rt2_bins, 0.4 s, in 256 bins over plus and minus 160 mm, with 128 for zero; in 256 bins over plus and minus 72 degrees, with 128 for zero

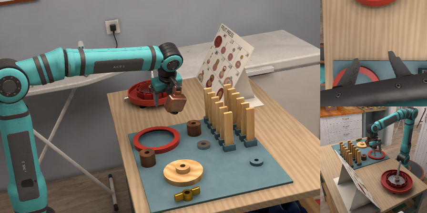R 593 248 117, -12 38 -92, 96 30 0, 64. Base. Camera 486 -1266 820, 5 90 -43, 99 -11 -11

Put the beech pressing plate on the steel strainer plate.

0 130 43 118 129 128 128 108 128 128 128
